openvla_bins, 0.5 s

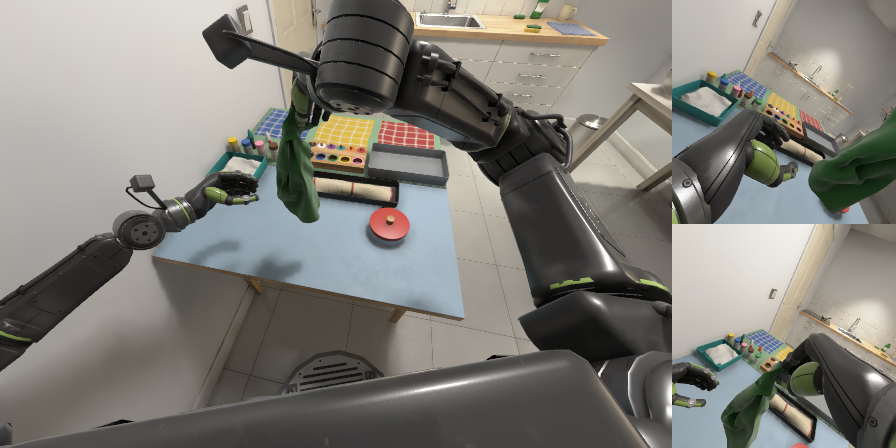R -62 -177 377, -31 27 91, -8 -96 26, 0, tips 13 43 124, 22 51 126, 3 50 126, -13 47 122, -28 49 110. L -198 -81 531, 92 1 38, 22 80 -56, 34, tips 15 -22 124, 21 -72 125, 4 -72 125, -13 -72 122, -28 -74 109. Base. Camera 580, 0 -61 -79

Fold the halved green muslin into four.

129 125 127 135 98 71 0 128 128 128 128 128 128 128 128 128 128 128 128 128 128 128 128 128 128 128 128 128 91 128 128 128 128 128 128 128 128 128 128 128 128 128 128 128 128 128 128
